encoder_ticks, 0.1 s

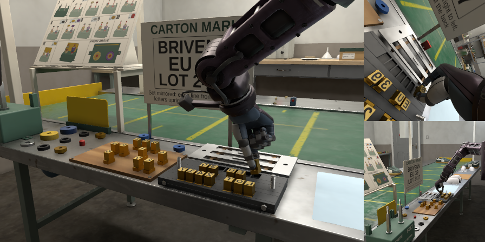R joints 97 51 -131 119 -142 68 -96, 454 -239 36, -12 -29 -95, 99 -4 -12, 5, tips 13 25 104, 13 50 106, 5 37 55, -8 35 49, -18 34 45. Torso joints 618. Base. Camera -54 -371 242, 84 48 -24, 49 -87 -1
3154,2632,560,3407,436,2819,953,5,13,25,104,13,50,106,5,37,55,-8,35,49,-18,34,45,618,0,0,2048

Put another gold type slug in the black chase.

3145,2629,563,3399,428,2811,959,0,14,33,102,14,41,103,5,37,55,-8,35,49,-18,34,45,618,0,0,2048
